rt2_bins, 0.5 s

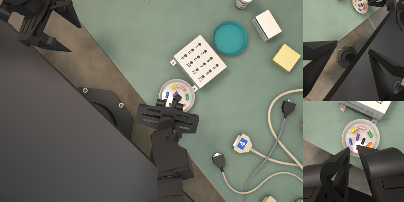R 329 -218 65, 37 22 -90, 53 -85 2, 15. L 273 61 183, 10 -60 -80, -86 -45 23, 66. Camera 258 -217 877, 5 5 -100, 69 -72 0

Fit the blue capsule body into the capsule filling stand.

0 129 132 117 122 140 127 197 128 128 128 128 128 128 0
